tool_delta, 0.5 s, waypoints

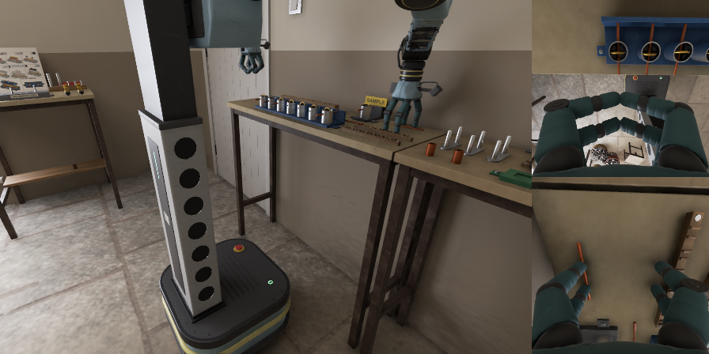R 421 224 847, 0 100 1, -80 1 -60, 90, tips 19 -53 131, 19 53 131, -19 53 131, -19 -53 131. L -60 103 1202, 0 100 0, 57 0 -82, 0, tips 19 6 109, 19 -7 109, -19 -7 108, -19 6 108. Base. Camera 1063, -1 43 90, 100 1 0

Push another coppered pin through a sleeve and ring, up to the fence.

R500499490500500505503t500496500i500504500m500504500r500495500 L500500500t500499499i500501499m500501499r500498499 B500500500
